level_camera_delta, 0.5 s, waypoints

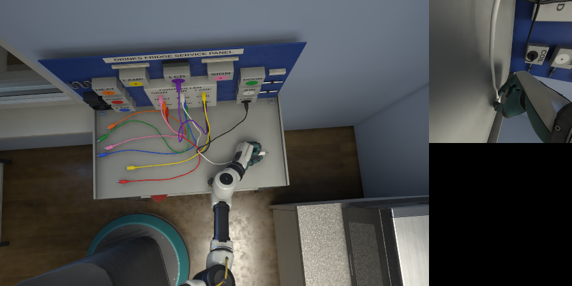R 162 1259 187, 78 61 10, -13 0 99, 7, tips 15 31 124, 15 63 126, 7 44 74, -10 40 66, -21 39 60. Base. Camera 1270, 0 98 18, 100 0 0

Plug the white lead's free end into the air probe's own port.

R501482499493495494493t501507499i502490498m500500499r500500500l500500499 B500500501
